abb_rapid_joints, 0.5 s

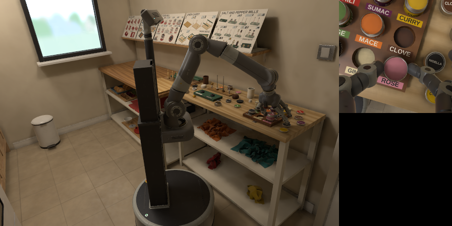R joints -6 19 -26 105 20 60 -12, 626 -68 59, 29 26 -92, 71 -70 3, 37, tips 0 -31 175, 30 95 176, 0 29 177, -30 101 174. Torso joints 566. Base. Camera 3 -1243 675, 2 91 -42, 100 -5 -8
MoveAbsJ [-5.5,18.5,-25.7,105.2,20.4,60.3,-11.9], vmax, fine, tool0;
g_MoveTo 37.0;
Set_thumb [0.0,-31.1,175.0];
Set_index [30.3,95.0,176.3];
Set_middle [0.0,29.3,177.1];
Set_ring [-30.3,101.2,174.0];
Set_torso [565.8];
Set_base [0.0,0.0,0.0];

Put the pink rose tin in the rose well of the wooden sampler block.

MoveAbsJ [-5.4,19.1,-25.4,105.6,21.3,59.4,-12.2], vmax, fine, tool0;
g_MoveTo 21.8;
Set_thumb [0.0,-8.0,167.0];
Set_index [30.3,95.4,176.0];
Set_middle [0.0,-5.8,163.1];
Set_ring [-30.3,100.8,174.2];
